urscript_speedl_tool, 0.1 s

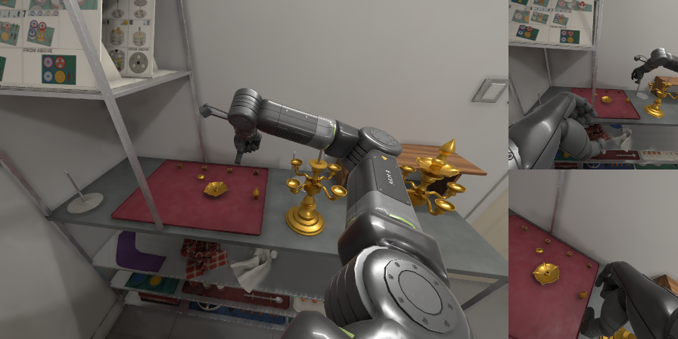R -41 317 539, -13 99 3, 16 -1 99, 25, tips 16 18 107, 16 73 108, 6 44 74, -10 40 66, -21 39 59. L -404 220 118, 65 71 26, 17 20 -97, 40, tips 15 -20 124, 21 -74 125, 4 -74 125, -12 -75 122, -27 -77 109. Base. Head -47 33. Camera 585, 1 56 83, 100 -1 0

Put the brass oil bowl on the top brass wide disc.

speedl(in_tool([0.184, 0.122, 0.029, -0.06, 0.14, 0.51]), a=5) # right
rq_move(201) # right
set_thumb([-0.007, 0.018, -0.005]) # right
set_index([0.000, 0.000, 0.000]) # right
set_middle([0.000, 0.000, 0.000]) # right
set_ring([0.000, 0.000, 0.000]) # right
set_little([0.000, 0.000, 0.000]) # right
speedl(in_tool([0.000, 0.000, 0.000, 0.00, 0.00, 0.00]), a=5) # left
rq_move(150) # left
set_thumb([0.000, 0.000, 0.000]) # left
set_index([0.000, 0.000, 0.000]) # left
set_middle([0.000, 0.000, 0.000]) # left
set_ring([0.000, 0.000, 0.000]) # left
set_little([0.000, 0.000, 0.000]) # left
set_base([0.000, 0.000, 0.00])
set_head([0.00, 0.00])
